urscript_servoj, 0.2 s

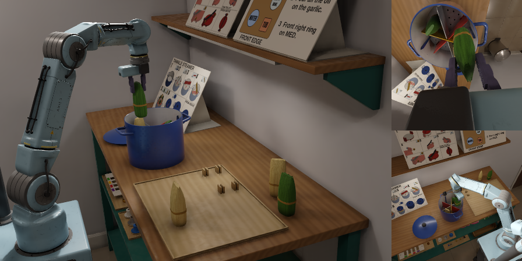R joints -32 21 6 76 -33 100 86, 472 295 304, 0 -1 -100, -98 -18 0, 32. Torso joints 482. Camera 129 -1221 706, 31 88 -35, 93 -35 -5
servoj([-0.5508, 0.3682, 0.1051, 1.3276, -0.5799, 1.7492, 1.5085])
rq_move(141)
set_torso([0.482])

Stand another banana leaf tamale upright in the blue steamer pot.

servoj([-0.5991, 0.3954, 0.1133, 1.2986, -0.5847, 1.7505, 1.5701])
rq_move(175)
